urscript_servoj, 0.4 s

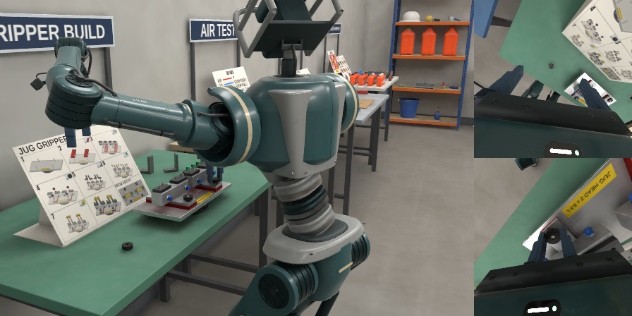R joints 78 36 -89 108 -101 87 -96, 416 -111 82, -1 2 -100, 20 98 1, 27. L joints 144 72 -123 106 -70 104 -103, 381 383 316, 0 0 -100, 71 -71 0, 110. Torso joints 388. Base. Camera -687 928 578, 67 -69 -27, -72 -69 0
servoj([1.3558, 0.6213, -1.5481, 1.8788, -1.7551, 1.5143, -1.6772]) # right
rq_move(193) # right
servoj([2.5066, 1.2609, -2.1472, 1.8501, -1.2282, 1.8098, -1.8043]) # left
rq_move(0) # left
set_torso([0.388])
set_base([0.000, 0.000, 0.0000])

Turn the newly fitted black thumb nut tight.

servoj([1.3061, 0.6140, -1.4876, 1.8706, -1.7788, 1.5628, -0.7242]) # right
rq_move(255) # right
set_base([0.000, 0.000, 0.0002])
